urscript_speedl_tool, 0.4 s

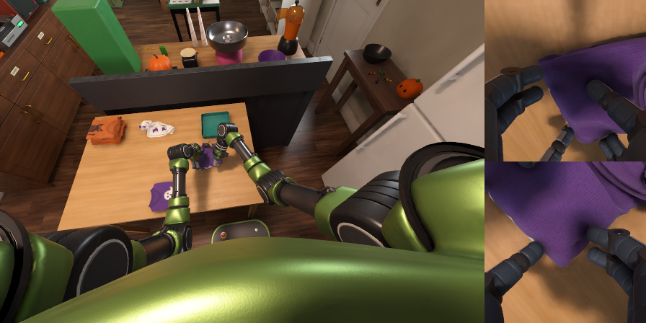R -139 839 422, -21 97 12, 35 -4 94, 42, tips 0 -30 145, 12 29 147, -12 29 147. L -231 838 399, 13 99 -5, 17 3 98, 41, tips 0 30 146, 12 -29 147, -12 -29 147. Base. Camera 882, 0 90 44, 100 0 0

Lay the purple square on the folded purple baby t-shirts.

speedl(in_tool([-0.007, -0.006, 0.038, 0.03, -0.01, -0.03]), a=5) # right
rq_move(172) # right
set_thumb([0.000, 0.000, 0.000]) # right
set_index([0.000, 0.000, 0.000]) # right
set_middle([0.000, 0.000, 0.000]) # right
speedl(in_tool([0.003, -0.004, 0.040, 0.00, 0.00, -0.03]), a=5) # left
rq_move(172) # left
set_thumb([0.000, 0.000, 0.000]) # left
set_index([0.000, 0.000, 0.000]) # left
set_middle([0.000, 0.000, 0.000]) # left
set_base([0.000, 0.000, 0.000])
